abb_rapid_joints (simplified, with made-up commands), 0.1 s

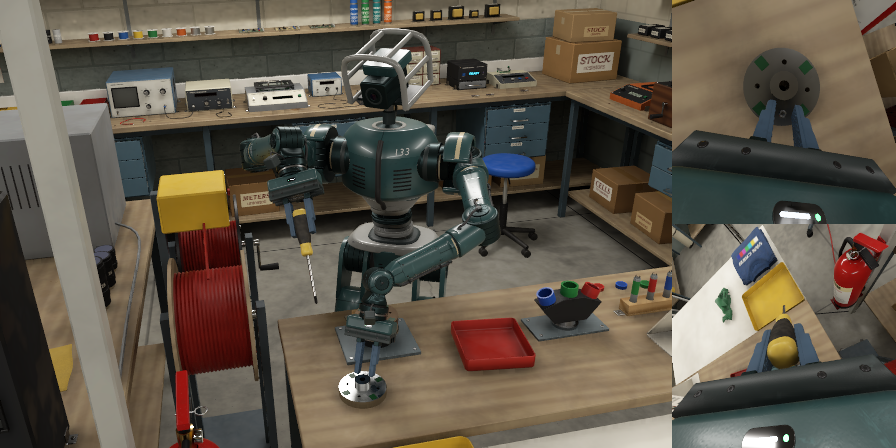R joints 106 13 -77 56 -96 71 -144, 673 -25 401, 57 36 -74, 24 -93 -27, 29. L joints 81 19 -100 68 -116 58 55, 639 96 38, 45 -3 -89, -8 -100 -1, 24. Torso joints 458. Base. Camera 1789 441 962, -86 -30 -42, -32 95 -3
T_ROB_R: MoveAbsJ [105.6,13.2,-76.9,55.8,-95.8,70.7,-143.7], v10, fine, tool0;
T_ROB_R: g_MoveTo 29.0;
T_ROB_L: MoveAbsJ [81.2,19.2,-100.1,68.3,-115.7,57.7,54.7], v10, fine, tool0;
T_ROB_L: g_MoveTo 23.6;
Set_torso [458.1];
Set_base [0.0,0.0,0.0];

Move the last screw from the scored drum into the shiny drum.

T_ROB_R: MoveAbsJ [105.6,13.3,-76.9,56.0,-95.8,70.6,-143.6], v10, fine, tool0;
T_ROB_R: g_MoveTo 0.0;
T_ROB_L: MoveAbsJ [82.6,20.0,-99.4,69.7,-114.8,59.3,54.4], v80, fine, tool0;
Set_base [0.0,0.1,0.0];
